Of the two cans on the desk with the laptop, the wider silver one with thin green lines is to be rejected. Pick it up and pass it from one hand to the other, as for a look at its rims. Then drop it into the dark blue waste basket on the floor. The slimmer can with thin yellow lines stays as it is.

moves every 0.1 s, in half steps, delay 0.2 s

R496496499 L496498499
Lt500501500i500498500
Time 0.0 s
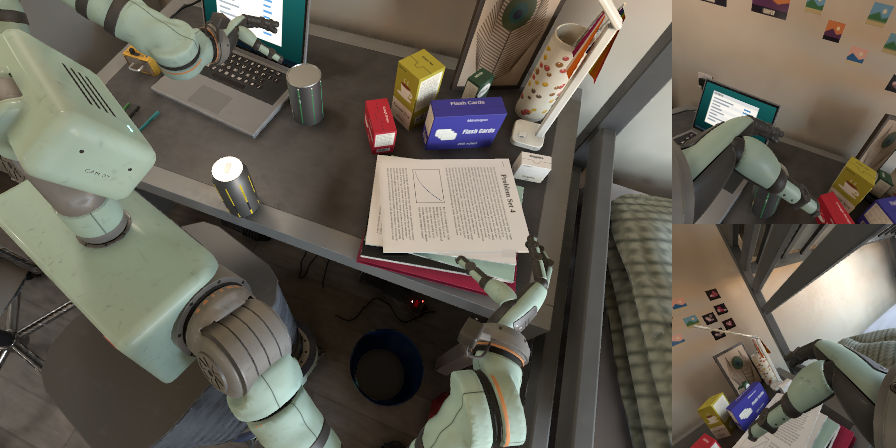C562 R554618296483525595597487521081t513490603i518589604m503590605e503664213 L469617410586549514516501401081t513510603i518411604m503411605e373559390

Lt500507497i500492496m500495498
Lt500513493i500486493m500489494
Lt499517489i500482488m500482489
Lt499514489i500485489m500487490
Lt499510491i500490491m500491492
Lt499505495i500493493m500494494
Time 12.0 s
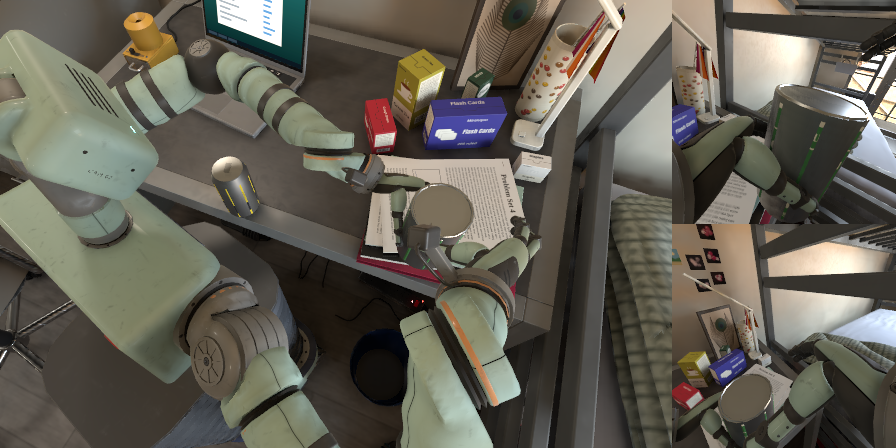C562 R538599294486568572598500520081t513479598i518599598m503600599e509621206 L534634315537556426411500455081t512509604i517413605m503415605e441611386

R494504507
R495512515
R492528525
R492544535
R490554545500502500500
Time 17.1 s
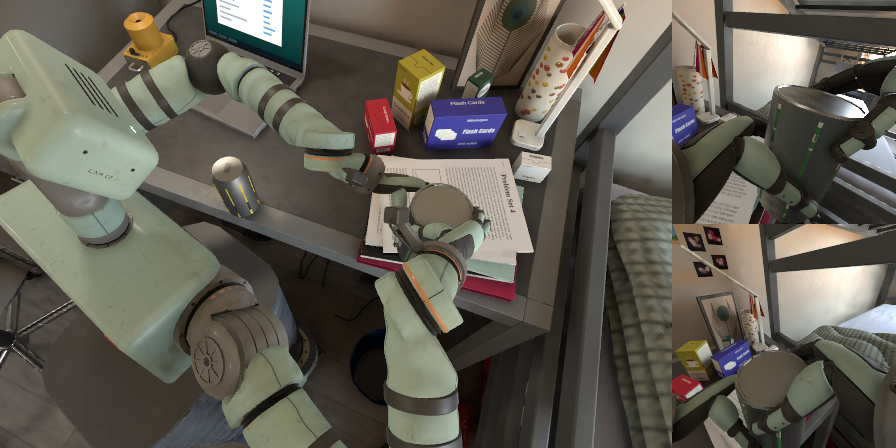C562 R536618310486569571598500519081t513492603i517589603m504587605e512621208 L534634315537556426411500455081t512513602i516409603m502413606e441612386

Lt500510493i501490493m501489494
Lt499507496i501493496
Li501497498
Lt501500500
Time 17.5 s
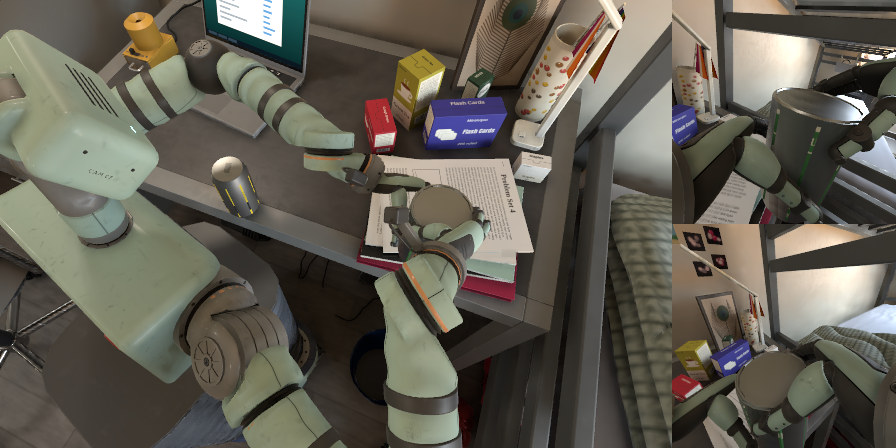C562 R536618310486569571598500519081t511493603i517589603m503587605e512621208 L534634315537556426411500455081t512519599i517403600m503404602e441611386

Lt501499500
Rt503532501m500484501
hold
hold
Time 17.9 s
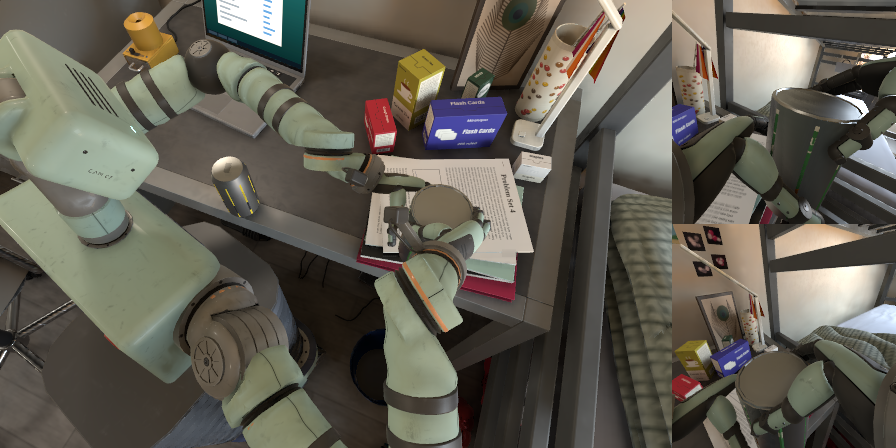C562 R536618310486569571598500519081t512493604i517590603m503588605e512621208 L534634315537556426411500455081t513522598i518400598m503400599e441611386

L496496501
L493492505
L489488512
R500500492500498502500 L485480521
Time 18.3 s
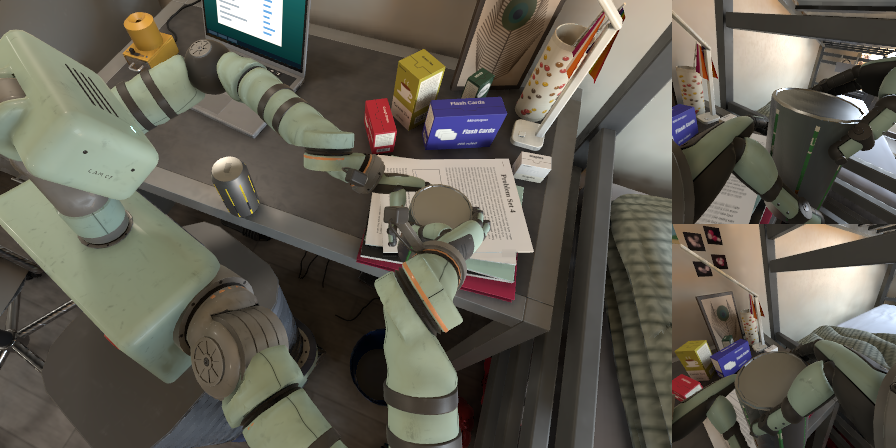C562 R536618310486569571598500519081t512492603i517589603m503587606e512621208 L534634315537556426411500455081t513521598i518400598m503400599e441611386

R504508482498496502500 L481474531
R510522472496494501500 L477470538
R515536462494494501500 L474470541
R519554453492494500500 L478480532
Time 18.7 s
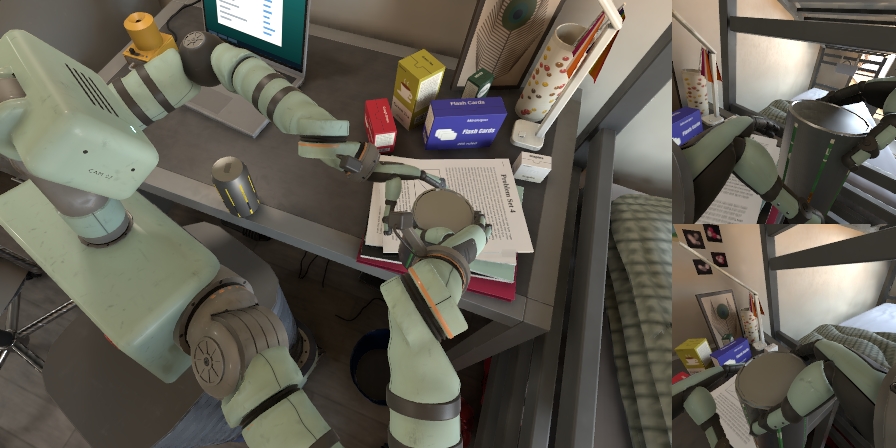C562 R537620308484569571598501521081t513492604i517589603m502587606e511623206 L532631319537556426411500455081t513521598i518400598m503400599e438609390

R520572449491496502500 L485490519
R519584453 L492494508
R516588456496500501500e452570487
R512590464496502501500e452572493
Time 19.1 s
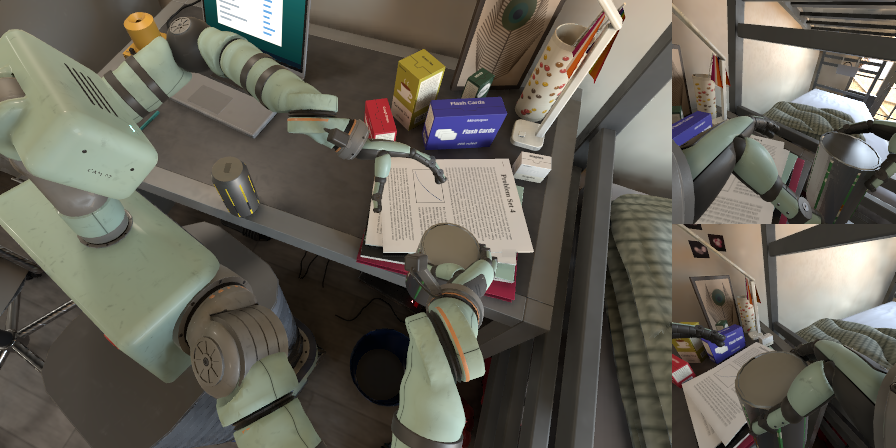C562 R541633299480572566597503525081t513493604i517590603m502587606e503634201 L528627327537556426411500455081t513521598i518400598m503400599e433607395

R509592469498504502500t501531501m501483501
R504594472498506500500
R504596474498508500500
R503596478498510502500e447570517
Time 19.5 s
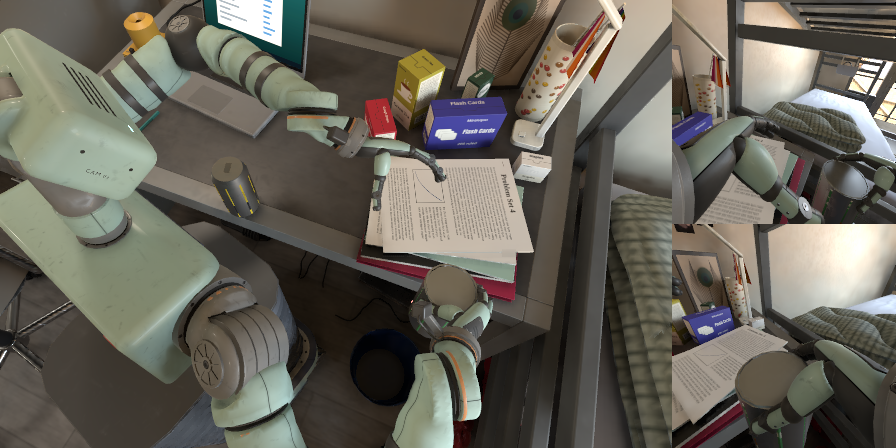C562 R545654290480573565597505524081t513493604i517590603m503588606e491650200 L528626327537556426411500455081t513521598i518400598m503400599e433606396

R500596482500510500500e445572527
R499596485500512500500
R499598485500512500500
R497598487502512500500
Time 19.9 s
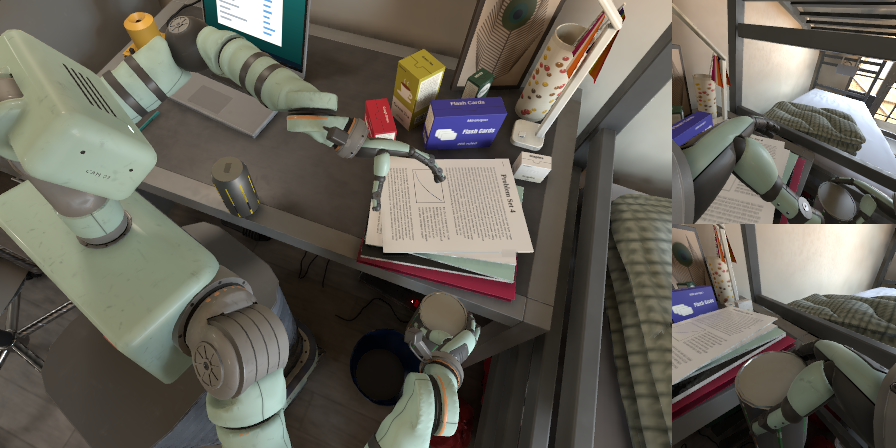C562 R546677286485573567598505517081t513493604i517590603m503588606e478666204 L528627327537556426411500455081t513521598i518400598m503400599e433607396

R494598488502512500500e442558548
R494598492500514498500e445554553
R493600494500514498500e451544553
R493600496500514500500
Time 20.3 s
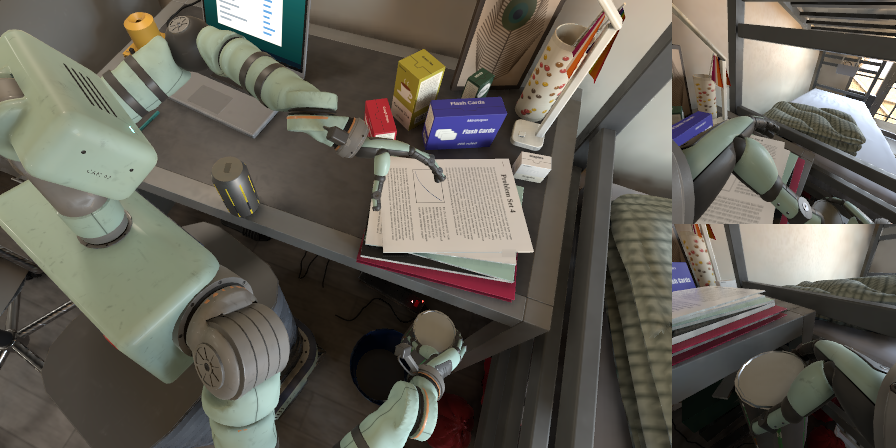C562 R546701283491572569600505508081t513493604i517590603m503588606e464679213 L528627327537556426411500455081t513521598i518400598m503400599e433607396

R493598496502516500500e471524539
R490598498502516498500e482514525
R490598498500514498500t500530501e495510515
R490600500500516500500e505512513
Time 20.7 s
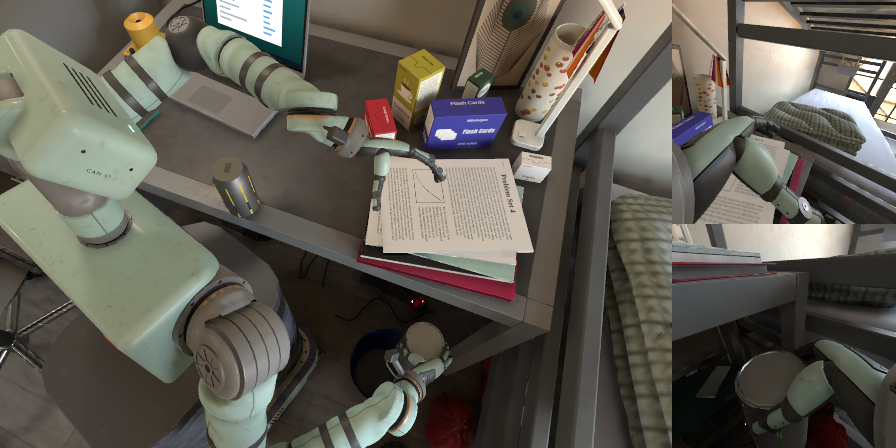C562 R545724283499571570600505497081t513493604i517590603m503588606e455687223 L528627327537556426411500455081t513521598i518400598m503400599e433607396

R489600502500516500500e508516520
R487598503500516498500e507522532
R487596505500516498500
R486596507500516500500
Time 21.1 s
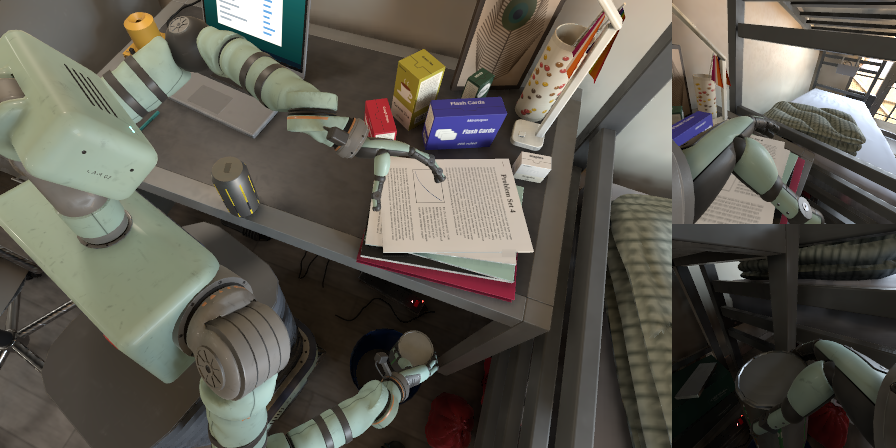C562 R544748283508570571599504485081t512493604i517590603m503588606e455690227 L528627327537556426411500455081t513521598i518400598m503400599e433607396

R486598509498516500500
R485598511498518500500
R485596513498518500500
R485584513498514500500
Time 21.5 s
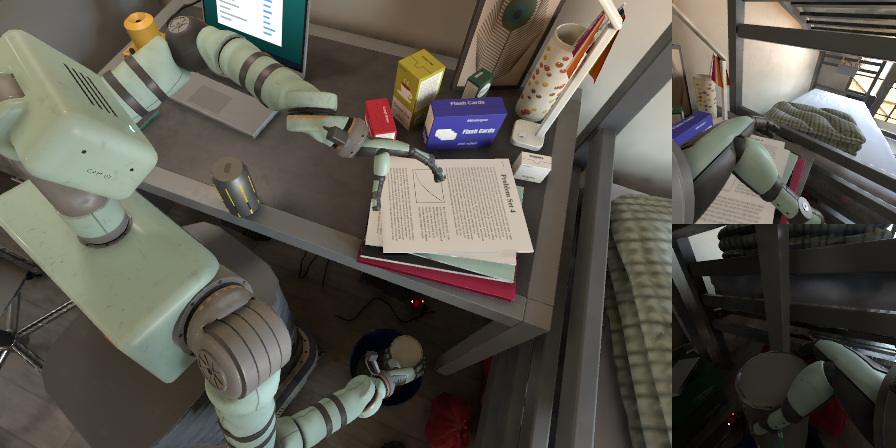C562 R541771285517570569596503473081t512493604i517590603m503588606e459695235 L528627327537556426411500455081t513521598i518400598m503400599e433607396

R485568511498512502500
R488546506498508502500
R493524503498506502500
R498508500
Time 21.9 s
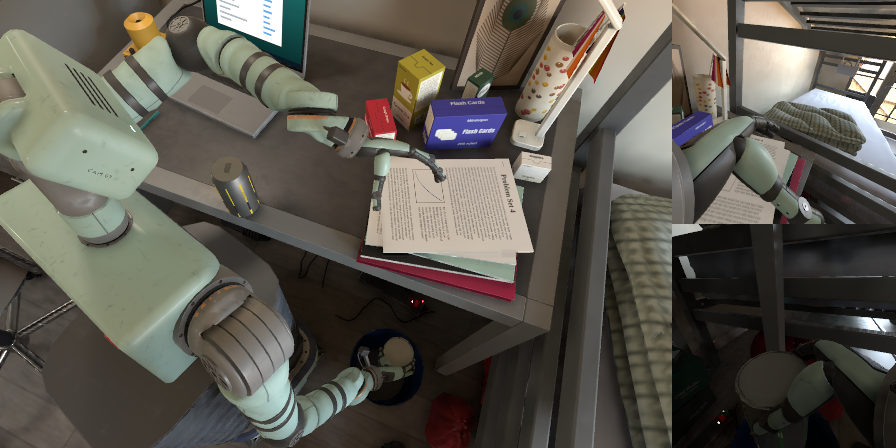C562 R539790288525570566593502463081t512493604i517590603m503588606e470700247 L528627327537556426411500455081t513521598i518400598m503400599e433607395

R496500499
hold
hold
Rt502529501
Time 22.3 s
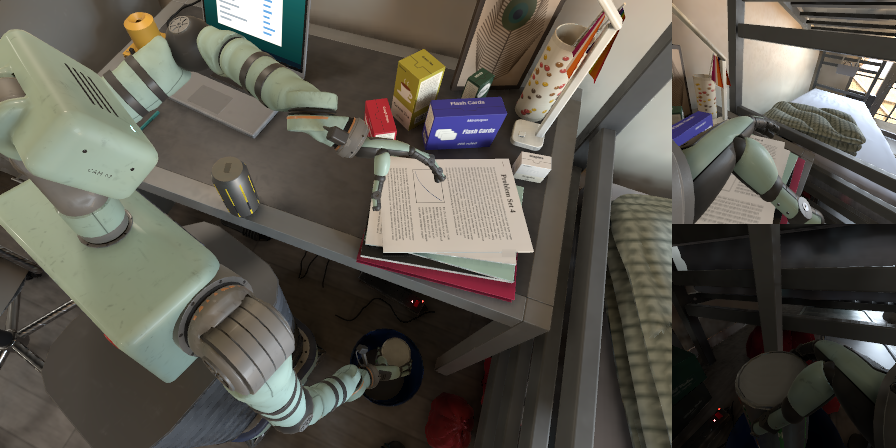C562 R538794288526571565592502460081t512493604i517590603m503588606e473701251 L528627327537556426411500455081t513521598i518400598m503400599e433607395

hold
R500494500
R502494500
hold
hold
